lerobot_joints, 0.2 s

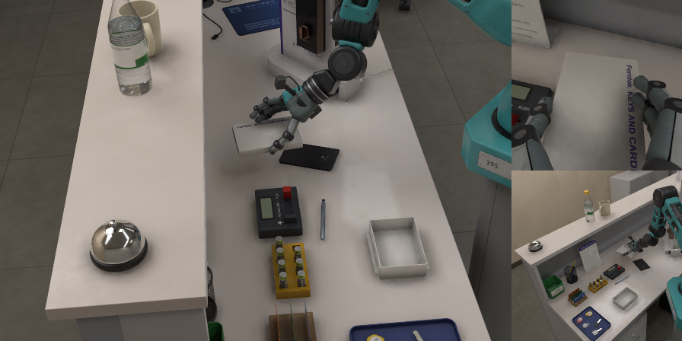R joints 69 51 126 -31 -39 38, 334 -448 865, 62 -48 -62, -51 -85 15, 82, tips 0 -53 122, 19 44 123, 0 43 124, -19 53 122. Camera 1356 502 1894, -56 -54 -63, -66 75 -5
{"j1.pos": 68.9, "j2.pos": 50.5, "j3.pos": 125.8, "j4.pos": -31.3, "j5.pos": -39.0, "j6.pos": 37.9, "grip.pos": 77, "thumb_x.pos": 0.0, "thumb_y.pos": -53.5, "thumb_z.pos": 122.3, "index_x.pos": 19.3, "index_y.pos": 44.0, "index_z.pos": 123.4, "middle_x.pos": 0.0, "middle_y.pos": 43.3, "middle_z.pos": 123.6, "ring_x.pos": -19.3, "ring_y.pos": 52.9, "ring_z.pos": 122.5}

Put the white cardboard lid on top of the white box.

{"j1.pos": 71.9, "j2.pos": 50.8, "j3.pos": 131.8, "j4.pos": -44.7, "j5.pos": -33.7, "j6.pos": 16.8, "grip.pos": 64, "thumb_x.pos": 0.0, "thumb_y.pos": -47.9, "thumb_z.pos": 123.2, "index_x.pos": 19.3, "index_y.pos": 43.7, "index_z.pos": 123.4, "middle_x.pos": 0.0, "middle_y.pos": 43.0, "middle_z.pos": 123.6, "ring_x.pos": -19.3, "ring_y.pos": 42.4, "ring_z.pos": 123.8}
